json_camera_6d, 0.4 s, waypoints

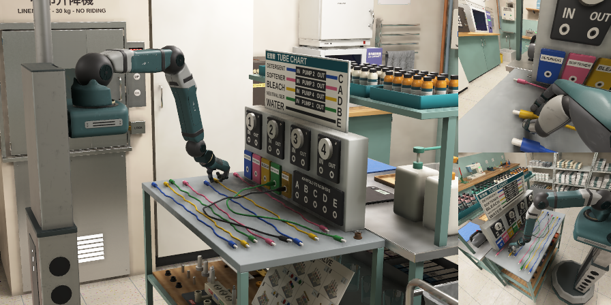R -49 108 2641, -15 70 70, 96 -6 27, 11, tips 15 29 124, 15 65 125, 7 44 74. Camera 707, 0 -98 -22
{"arm": {"position": [-0.049, 0.108, 2.641], "rotation": [-0.231, -0.709, 0.666, 0.961, -0.060, 0.269], "gripper": 0.011, "thumb": [0.015, 0.029, 0.124], "index": [0.015, 0.065, 0.125], "middle": [0.007, 0.044, 0.074]}}

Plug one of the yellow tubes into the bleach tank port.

{"arm": {"position": [-0.050, 0.113, 2.646], "rotation": [-0.231, -0.709, 0.666, 0.961, -0.059, 0.270], "gripper": 0.009, "thumb": [0.016, 0.032, 0.124], "index": [0.016, 0.062, 0.125], "middle": [0.007, 0.044, 0.074]}}
